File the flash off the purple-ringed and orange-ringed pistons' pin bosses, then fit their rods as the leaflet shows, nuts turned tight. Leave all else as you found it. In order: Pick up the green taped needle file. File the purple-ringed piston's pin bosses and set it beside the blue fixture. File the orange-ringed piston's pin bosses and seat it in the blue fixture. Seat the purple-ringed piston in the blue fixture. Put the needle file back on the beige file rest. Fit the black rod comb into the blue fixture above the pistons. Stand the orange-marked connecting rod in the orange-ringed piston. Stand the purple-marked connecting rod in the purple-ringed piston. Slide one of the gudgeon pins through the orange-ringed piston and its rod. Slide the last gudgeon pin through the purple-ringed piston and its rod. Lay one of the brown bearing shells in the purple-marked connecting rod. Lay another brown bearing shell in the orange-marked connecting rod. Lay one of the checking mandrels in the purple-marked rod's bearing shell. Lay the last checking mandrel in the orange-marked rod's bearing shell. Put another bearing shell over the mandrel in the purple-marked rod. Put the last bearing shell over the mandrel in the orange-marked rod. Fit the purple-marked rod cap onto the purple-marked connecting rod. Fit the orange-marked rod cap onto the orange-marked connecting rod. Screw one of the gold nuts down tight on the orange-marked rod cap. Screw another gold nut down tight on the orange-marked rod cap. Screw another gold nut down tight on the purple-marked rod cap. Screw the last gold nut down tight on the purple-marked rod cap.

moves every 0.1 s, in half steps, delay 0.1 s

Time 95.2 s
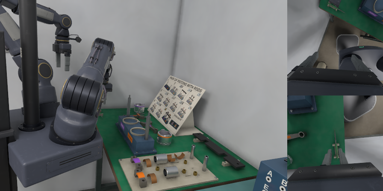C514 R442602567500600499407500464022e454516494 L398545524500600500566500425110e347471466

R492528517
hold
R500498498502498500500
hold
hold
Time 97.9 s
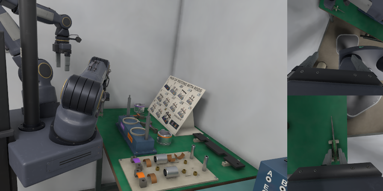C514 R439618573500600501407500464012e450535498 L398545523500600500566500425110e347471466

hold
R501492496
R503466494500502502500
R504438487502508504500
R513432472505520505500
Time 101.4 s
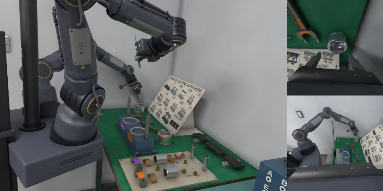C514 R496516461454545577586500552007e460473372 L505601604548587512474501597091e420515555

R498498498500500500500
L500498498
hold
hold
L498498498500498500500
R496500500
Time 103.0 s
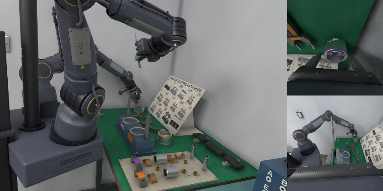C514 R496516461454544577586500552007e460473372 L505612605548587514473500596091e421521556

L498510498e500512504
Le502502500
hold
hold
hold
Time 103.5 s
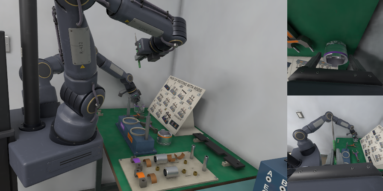C514 R496516461454544577586500552007e460472372 L505614605548587514473500596091e421524557

hold
L498498500
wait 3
L498498500500500500460
L498498500500500500460
L498498498500500500460
L498498498500500500460
L498498498500500500460
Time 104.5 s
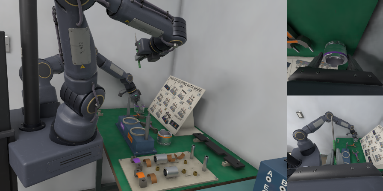C514 R496516461454544577586500552007e460472372 L505614605548587514473500596073e421524557

L498498500500500500490
L498482498500500500490
L498450498500500498490
L497422488498506498500
L492410471494514499500
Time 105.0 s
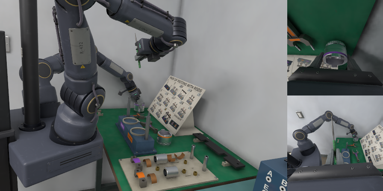C514 R496516461454544577586500552007e460472372 L504609605548586514473500596072e420521557

L490412451492522499500
L486412437490528497500
L484420423489532495500
L481428412489534491500
L478440404489534489500e445466499
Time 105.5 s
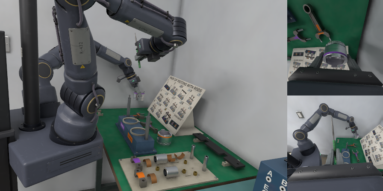C514 R496516461454544577586500552007e460472372 L502587592551586497494507600072e410506554

L477450400489532489500e448474501
L477454396489530489500e449478498
L477454394488532487500e453480496
L475456396488532487500e459482495
L475454396488530487500e461484497
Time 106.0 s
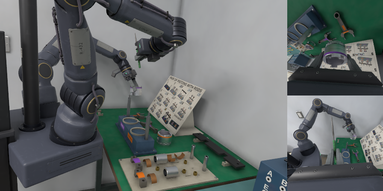C514 R496516461454544577586500552007e460473372 L496573565555579473524516596072e396498553

L475454394488530487500
L475456394488530485500
L475456396488528483500
L475454396490526481500
L475452398489526477500
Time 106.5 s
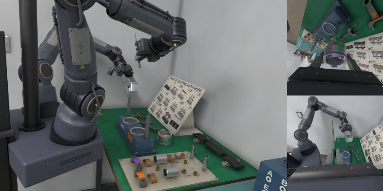C514 R496516461454544577586500552007e460473372 L490562537554568451551520584072e386493551

L475454400489524477500e467510506
L475454396489522475500
L475454398489522475500
L475452400489522475500
L473452401487522475500
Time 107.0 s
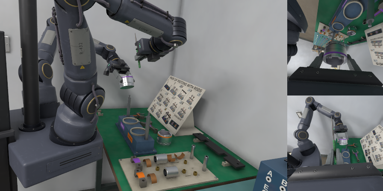C514 R496516461454544577586500552007e460473372 L484549509554551433572513568072e378494551

L474456406489520475500e493528521
L477460414491518479500e501530522
L481468432492516483500e506526517
L486478453493512489500
L491486475497506492500
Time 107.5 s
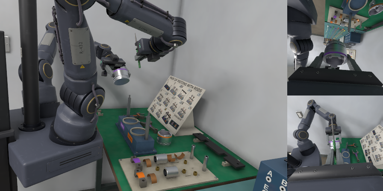C514 R496516461454544577586500552007e461473372 L478539485550534420584502554072e377500556

L495494489
hold
L498498498498500500500
hold
R492498501503496494500
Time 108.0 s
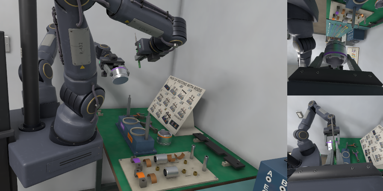C514 R496516461454544577586500552007e460473372 L477537482549531418586500551072e377501556

R481496506512488480500
R471494510520482465500
R463492513527476454500
R457490513530472450500
R456490516530470450500
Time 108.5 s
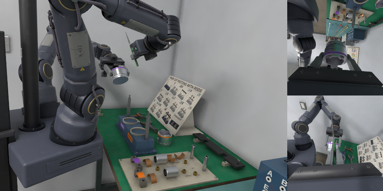C514 R490515463454545577575473560007e459475367 L477537482549531418586501551072e377501556

R458490515530470450500
R458490515532470450500
R457490513530472450500
R457490513530472450500
R458490515530470450500e521522475
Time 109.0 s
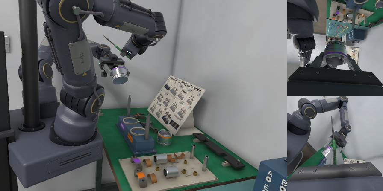C514 R479513468454545577533428561007e460482360 L477537482549531418586501551072e377501556

R458490515530470450500e526522479
R460490517530470450500e526518485
R466490518530472452500e529512492
R471490524532472450500
R477490529530472450500
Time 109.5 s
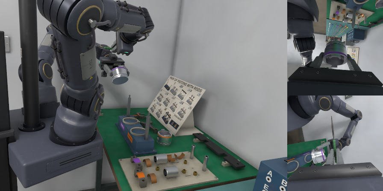C514 R469510473454544577478410539007e467487355 L477537482549531418586501551072e377501556

R486490534530472450500
R493488537530472450500
R497488539530472450500
R499488540530472450500
R499490540530472450500
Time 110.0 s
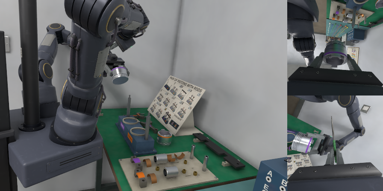C514 R465507483454544577432427501007e477484361 L477537482549531418586501551072e377501556

R499490542530472450500
R501488542532472450500
R501488540532472448500
R501492536530474452500
R502502532527476456500
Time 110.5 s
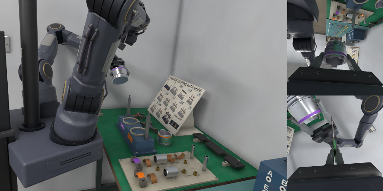C514 R466505495454544577412471463007e483478372 L477537482549531418586501551072e377501556

R506516517520480465500
R509536495510490481500
R506538485e513512490
R503518490502500500500e509508493
hold
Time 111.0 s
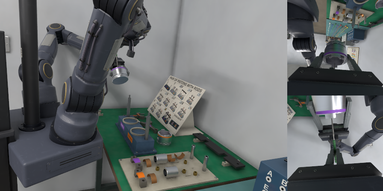C514 R468511498454544577414499449007e485477375 L477537482549531418586501551072e377501556

hold
hold
R512506500497506504500
R524514501491512509500
R528516500491512511500
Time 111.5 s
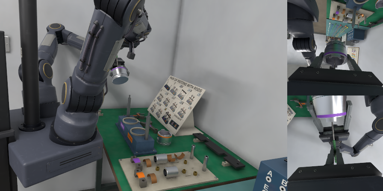C514 R469512498454544578413498450007e485477375 L477537482549531418586501551072e377501556

R526518499493512511500
R519526494
R513530488498502500500
R506504499
R501480510500500498500
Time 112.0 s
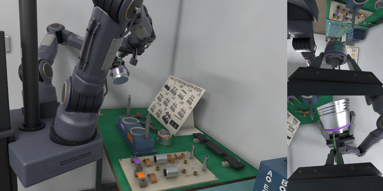C514 R475518497457545579410488458007e484476376 L477537482549531418586501552072e377501556

R500494502
R501516490
R501502496
R499480510
R500494504
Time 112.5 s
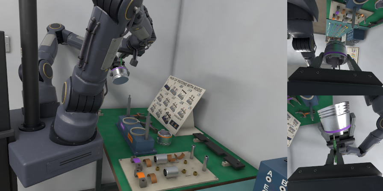C514 R476518497457545578410487458007e484475376 L477537482549531418586501552072e377501556

R501516490
R501502496
R499480508
R498494502
R501516490
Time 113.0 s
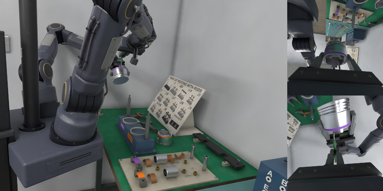C514 R475517498457545578410488458007e483475377 L477537482549531418586500552072e377501556

R501502496
R501478508
R500492504
R501516490
R500504496
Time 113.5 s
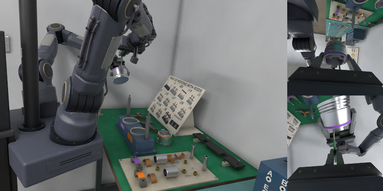C514 R475517498457545578410487458007e483475377 L477537482549531418586501552072e377501556

R499480508
R498494502
R501516490
R501502496
R501478508
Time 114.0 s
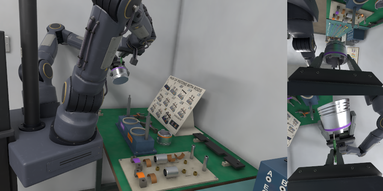C514 R475518497457545578410488458007e484475376 L477537482549531418586501551072e377501556

R500494504
R499518490
R495502493
R490476503
R491476507
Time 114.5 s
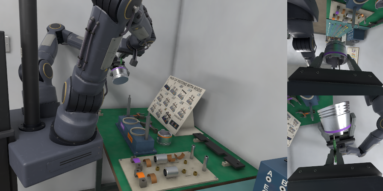C514 R475518497457545579410488458007e483475376 L477537482549531418586501551072e377501557

hold
hold
hold
hold
R494502503
R495510505
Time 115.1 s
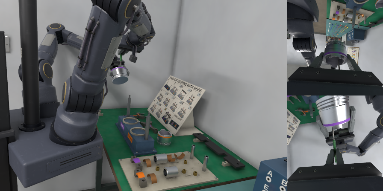C514 R474515498457545579410489458007e483475377 L477537482549531418586501551072e377501556

R500522498
R507528491
R506504499
R501480510
R500494502e504502501
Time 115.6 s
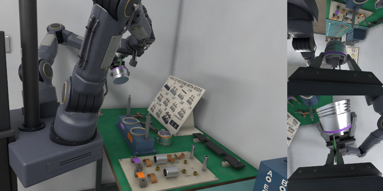C514 R475518499457545578410488458007e483474378 L477537482549531418586500552072e377501557

R501516490
R501502496
R501480508
R500494502
R501516490
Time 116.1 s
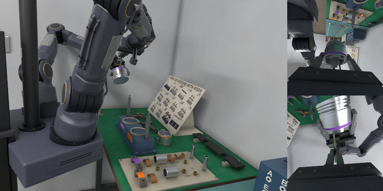C514 R475517499457545578410487458007e483474379 L477537482549531418586500552072e377501556

R501502496
R501480508
R500494504
R501516492
R500502496
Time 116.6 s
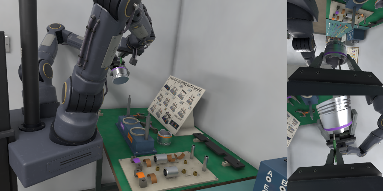C514 R475519499457545578410488458007e483474379 L477537482549531418586501552072e377501556

R499480508
R500494502
R503516490
R501502496
R499480508
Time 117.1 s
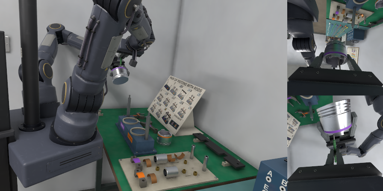C514 R475520498457545578410488458007e483475378 L477537482549531418586501551072e377501556

R500494502
R501516490
R501504496
R501480508
R500494502
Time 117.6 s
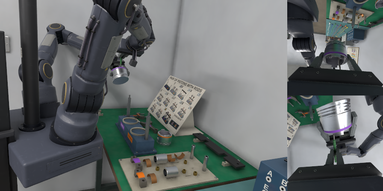C514 R475518499457545578410488458007e483474378 L477537482549531418586500551072e377501556

R500518488
R495502493
R491476505
R491476507
R494490503500500500500
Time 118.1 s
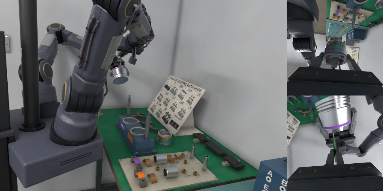C514 R474516499457545578410489458007e483474378 L477537482549531418586501551072e377501556

hold
hold
R485500490505492493500
R471500481510484487500
R465498478512482482500
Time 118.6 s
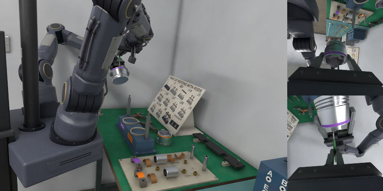C514 R472516498456545578412493454007e483475377 L477537482549531418586501551072e377501556

R465498478510482483500
R467500480508484485500
R474502483508486487500
R488518481505492491500
R496528480e512514486
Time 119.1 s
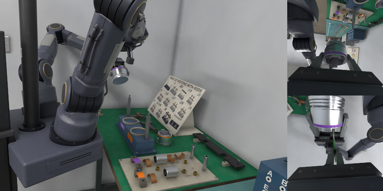C514 R464517493451544575419510442007e486479372 L477537482549531418586501551072e377501556

R493504491e507508495
R486480502
R492496499
R503518492
R500504496
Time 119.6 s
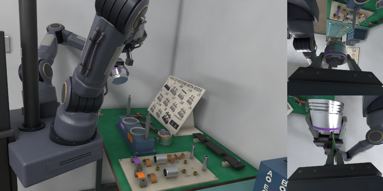C514 R463519492451544575420511441007e487481371 L477537482548531418586501551072e377501556

R488482503
R492494499
R503518492
R500504496
R488480503
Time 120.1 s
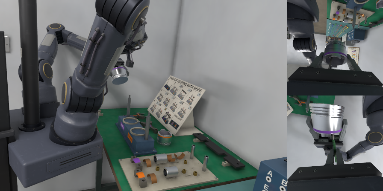C514 R464520492451544575420511441007e488481370 L477537482548531418586501551072e377501556

R494496499
R505520491
R500504496
R488480501
R494494499498500502500
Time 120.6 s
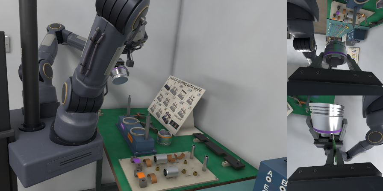C514 R464518492451544575420511441007e487481371 L477537482548531418586501551072e377501556

R503518492
R498504496
R488482503
R496496499
R507518491
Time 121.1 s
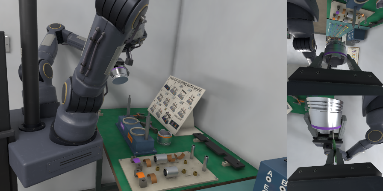C514 R463517492451544575420510441007e487480371 L477537482549531418586501551072e377501556

R501504496
R491480505
R496494500
R507518493
R504502500
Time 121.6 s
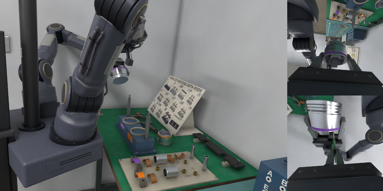C514 R463519492451545575420510441007e487480371 L477537482549531418586501551072e377501556

R497476510
R495478511
R496490502
hold
hold
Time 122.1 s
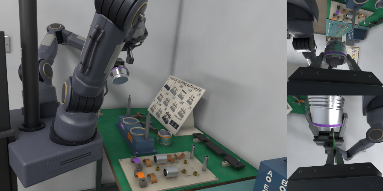C514 R464516493451544575420510441007e487479372 L477537482549531418586501551072e377501556

R501494496
R505494491
R506510485
R502524482
R493504493
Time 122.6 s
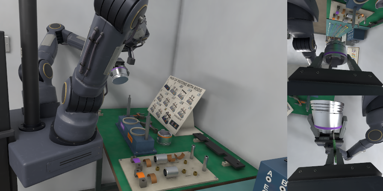C514 R465517491451544575420510441007e487480370 L477537482549531418586501551072e377501556

R486480502
R494494499
R503518492
R498504496
R488480503498500500500
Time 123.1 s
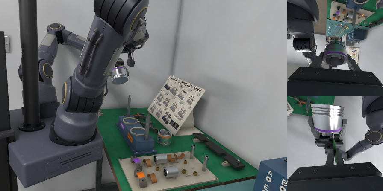C514 R465518491451544575420511441007e487481369 L477537482548531418586501551072e377501556

R494494501
R503520492
R499504494
R488480503
R494494501
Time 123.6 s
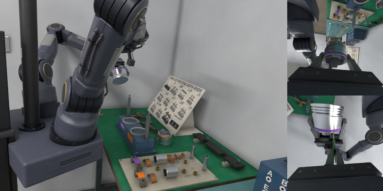C514 R465517491451544575420511441007e487481369 L477537482548531418586501551072e377501556

R505518491
R500504496
R488480503
R494494501
R507518493
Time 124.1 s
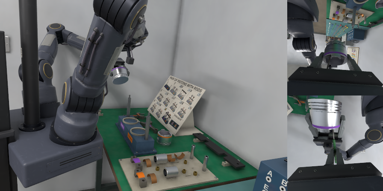C514 R464516491451545575420510441007e486481370 L477537482549531418586501551072e377501556

R501502496
R490478503
R496494500
R505518493
R500504496
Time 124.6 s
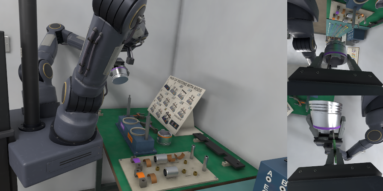C514 R464518491451545575420510441007e486481370 L477537482549531418586501551072e377501556

R491478505
R496494500
R505520493
R506504499
R500472514500502502500
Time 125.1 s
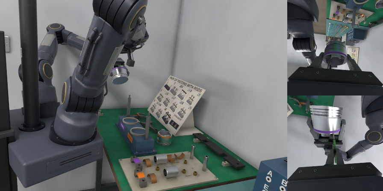C514 R465519491451544575420510441007e486481370 L477537482549531418586501551072e377501556

R508462529495510509500
R519464536490518517500
R517458524492514513500
R507450509
R500466500500502502500
